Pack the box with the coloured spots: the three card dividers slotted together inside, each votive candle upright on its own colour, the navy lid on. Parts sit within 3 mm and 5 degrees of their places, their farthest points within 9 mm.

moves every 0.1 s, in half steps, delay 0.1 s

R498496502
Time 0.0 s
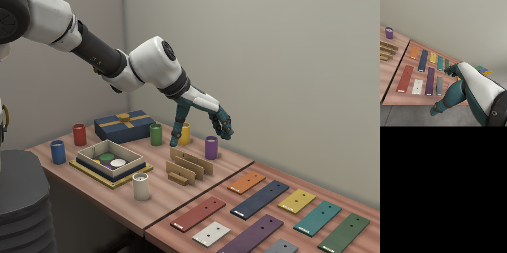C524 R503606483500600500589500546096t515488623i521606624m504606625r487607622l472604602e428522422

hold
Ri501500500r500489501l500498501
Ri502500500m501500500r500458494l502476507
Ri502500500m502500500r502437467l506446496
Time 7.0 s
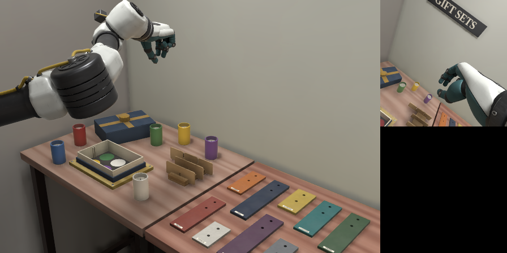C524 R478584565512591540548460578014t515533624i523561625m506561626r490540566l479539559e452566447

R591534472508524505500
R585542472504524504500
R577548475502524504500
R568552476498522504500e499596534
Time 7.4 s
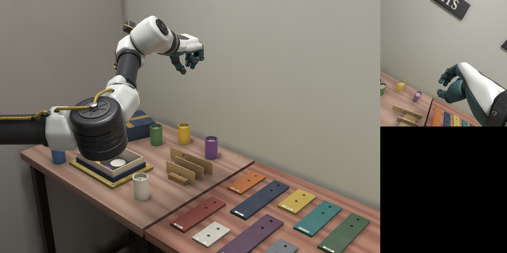C524 R498592560515589542562458566014t515533624i523561625m506561626r490540566l479539559e456587449

R558558481494518503500
R545562488492514503500
R535564495490512503500
R522562500486510505500
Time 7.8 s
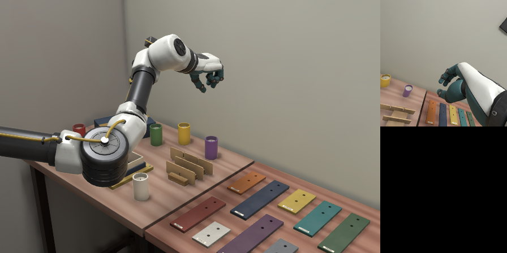C524 R511604557517591537572463559014t515533624i523561625m506561626r490540566l479539559e455606458

R507560511483506507500
R494556520483502507500
R484554527483500509500
R475548530483496509500
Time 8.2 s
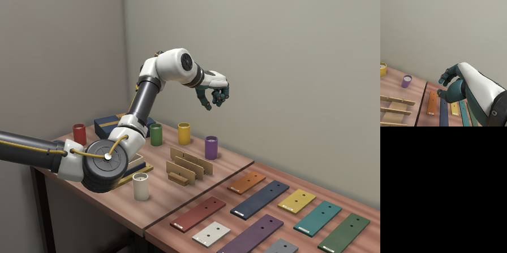C524 R514618558514595527576472559014t515533624i523561625m506561626r490540566l479539559e450619472

R469542533483494507500
R463536535483492507500
R459530536483492507500
R457522536485492507500
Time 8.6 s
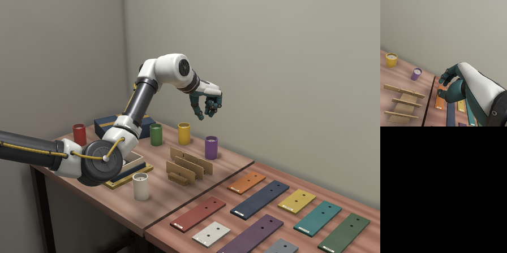C524 R509627564509598517575483564014t515533624i523561625m506561626r490540566l479539559e443625486

R457516534487490507500
R459510530489490505500
R463508527489492505500
R468504521492492503500
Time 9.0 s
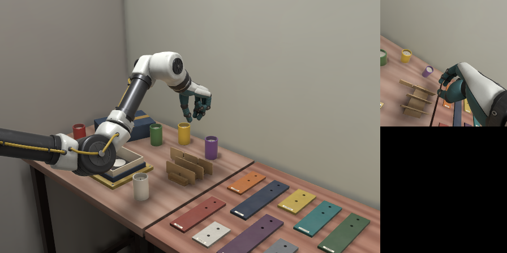C524 R499633572502600506570494571014t515533624i523561625m506561626r490540566l479539559e437626498

R472500516494494501500
R479500510496496502500
R487498507498496502500
R492496503
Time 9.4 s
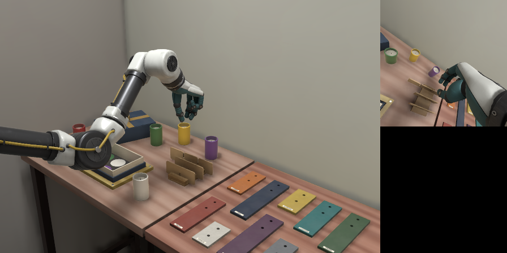C524 R494634576500600501567499574014t515533624i523561625m506561626r490540566l479539559e434626503

hold
hold
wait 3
R496494496
R496492496
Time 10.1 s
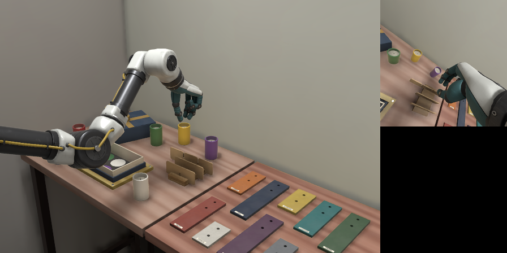C524 R493634576500600500567500575014t515533624i523561625m506561626r490540566l479539559e433625504

hold
hold
hold
R504518502
R511542507500498500500
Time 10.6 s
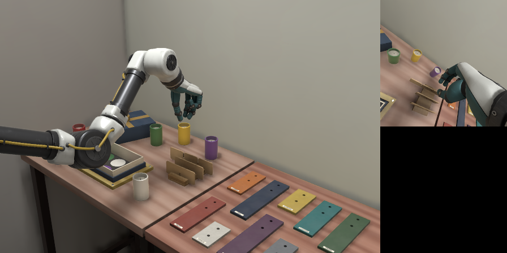C524 R493634576500600500567500575014t515533624i523561625m506561626r490540566l479539559e433625504

R519574514498496500500
R524590518500494498500
R521604516
R515604511500496498500
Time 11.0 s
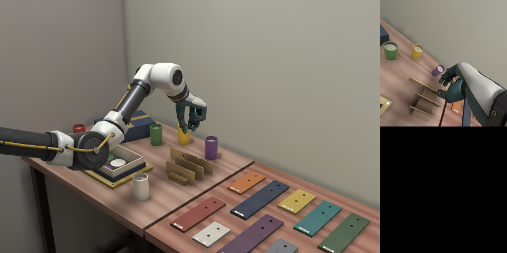C524 R497648579500600499565501576014t515533624i523561625m506561626r490540566l479539559e432627504

R506584505
R500558500
R498526498
R498506498
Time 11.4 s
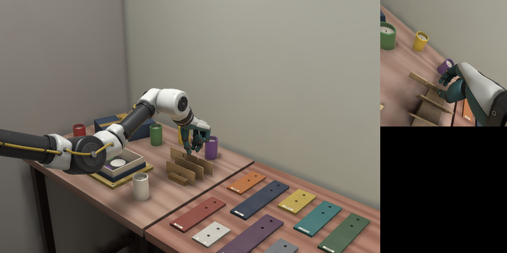C524 R499666581500600499563501577014t515533624i523561625m506561626r490540566l479539559e430630504

hold
hold
R492508501502500500500
R488522505
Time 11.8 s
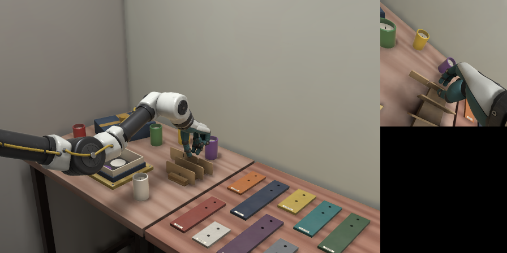C524 R500668581500600500563500577014t515533624i523561625m506561626r490540566l479539559e429631504

R488530505
R494528501t500505500i500496500m500494500
R496518498
R498506498t500505500i500496500m500494499
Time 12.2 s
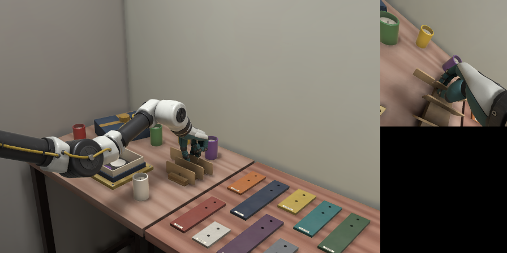C524 R498674582500600500563500577009t515535625i523559625m506558626r490540566l479539559e428632505

R498498498t500505500i500496500m500494499
R496496498t500505500i500496500m500495500
Rt500501500i500495500m501500500
Rt500503499i500498500m500499499
